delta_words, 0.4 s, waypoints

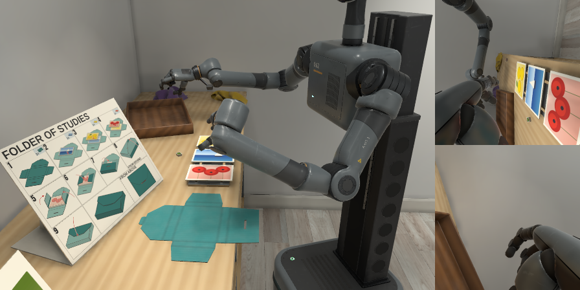R -232 434 1590, -68 71 20, -70 -54 -46, 35, tips 17 11 112, 27 81 113, 6 44 75, -13 40 67. L -46 439 1020, -64 69 34, -38 9 -92, 96, tips 17 -8 116, 33 -140 100, 6 -122 119, -19 -118 110. Base. Camera 585, -1 40 91, 100 3 0

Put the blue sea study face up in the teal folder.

R right 0 open 1t500500500i500500500m500500500r500500501 L right 16 down 26 away 79 tipnear 3 ccw 1 tipright 24t500500500i500500500m500493498r500493499 B500500500
